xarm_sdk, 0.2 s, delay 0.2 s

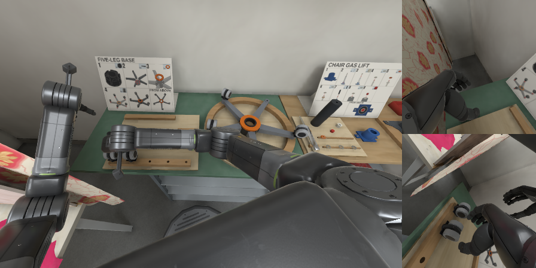R 454 177 127, 39 -15 -91, 36 93 0, 60, tips 15 9 124, 21 84 125, 4 84 125, -12 85 121, -27 87 109. L 608 286 228, 43 -14 -89, -32 -95 0, 60, tips 15 -9 124, 21 -85 126, 4 -84 125, -12 -85 122, -28 -87 109. Base. Head -20 54. Camera 66 -23 649, 55 -20 -81, -34 -94 1
right.set_servo_cartesian([454.0, 177.0, 127.0, -179.9, 24.6, 158.7])
right.set_gripper_position(533)
right.move_thumb(14.8, 9.2, 124.0)
right.move_index(21.1, 84.5, 125.4)
right.move_middle(3.7, 84.4, 125.0)
right.move_ring(-12.1, 84.9, 121.3)
right.move_little(-27.3, 87.2, 109.0)
left.set_servo_cartesian([607.8, 286.3, 228.0, 180.0, -26.9, -18.6])
left.set_gripper_position(532)
left.move_thumb(15.1, -9.4, 124.3)
left.move_index(21.1, -84.6, 125.6)
left.move_middle(3.9, -84.3, 125.5)
left.move_ring(-12.3, -84.8, 121.8)
left.move_little(-28.0, -86.8, 109.5)
base.move(0.0, 0.0, 0.0)
head.move(-20.0, 53.8)

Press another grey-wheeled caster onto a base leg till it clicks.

right.set_servo_cartesian([453.4, 176.2, 111.8, -179.9, 24.6, 158.7])
right.move_thumb(14.9, 8.9, 124.0)
right.move_index(21.2, 85.1, 125.4)
right.move_middle(3.7, 84.2, 125.0)
right.move_ring(-12.1, 85.2, 121.3)
right.move_little(-27.6, 87.8, 109.2)
left.set_servo_cartesian([607.7, 286.2, 228.0, 180.1, -26.8, -18.6])
left.set_gripper_position(533)
left.move_thumb(15.6, -9.6, 124.4)
left.move_index(20.7, -85.3, 125.6)
left.move_middle(4.0, -84.4, 125.5)
left.move_ring(-12.3, -84.9, 121.8)
base.move(-0.1, 0.1, 0.0)
